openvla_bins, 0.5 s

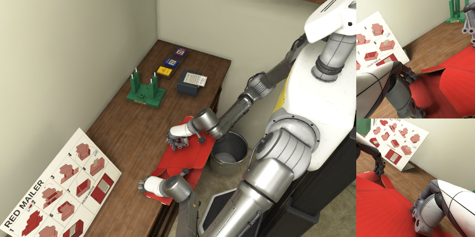R -18 138 1355, -14 72 68, -98 -19 0, 0, tips 22 47 87, 19 49 134, 6 47 80, -11 43 71. L -92 304 1254, 1 53 85, 91 35 -22, 75, tips 11 -5 133, 25 -96 136, 6 -96 134, -11 -97 131. Base. Camera 2014, 2 -62 -79

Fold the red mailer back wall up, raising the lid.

128 128 128 128 128 128 0 128 128 128 127 130 129 128 128 128 128 128 128 128 128 128 128 128 128 183 128 128 128 128 128 128 128 128 128 128 128 128 128 128 128
